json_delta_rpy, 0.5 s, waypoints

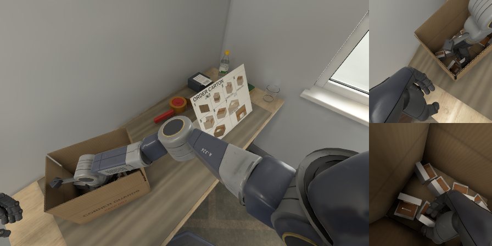R 402 221 65, -49 11 -87, 87 8 -48, 26, tips 15 26 125, 21 67 126, 5 67 125, -12 67 121, -27 70 109. L 332 385 255, -38 -9 -92, -92 7 37, 25, tips 15 -27 124, 21 -66 125, 4 -66 125, -13 -67 121, -28 -69 109. Base. Head -20 50. Camera 105 -23 764, 60 -22 -77, -34 -94 0

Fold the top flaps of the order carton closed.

{"right": {"position": {"x": 8.0, "y": -6.2, "z": 80.8}, "rotation": {"roll": 0.6, "pitch": 0.4, "yaw": 0.0}, "thumb": {"thumb_x": 0.0, "thumb_y": 0.2, "thumb_z": 0.0}, "index": {"index_x": 0.0, "index_y": 0.8, "index_z": 0.0}, "middle": {"middle_x": 0.0, "middle_y": 0.1, "middle_z": 0.0}, "ring": {"ring_x": 0.0, "ring_y": 0.2, "ring_z": 0.0}, "little": {"little_x": -0.3, "little_y": 0.5, "little_z": 0.3}}, "left": {"position": {"x": -0.1, "y": -0.2, "z": 0.1}, "rotation": {"roll": 0.1, "pitch": 0.0, "yaw": 0.0}, "thumb": {"thumb_x": 0.0, "thumb_y": 0.7, "thumb_z": 0.1}, "ring": {"ring_x": 0.0, "ring_y": 0.2, "ring_z": 0.7}, "little": {"little_x": 0.0, "little_y": -0.2, "little_z": 0.0}}, "base": {"forward": -0.1, "left": 0.0, "turn_left": 0.0}, "head": {"pan": -0.1, "tilt": 0.0}}
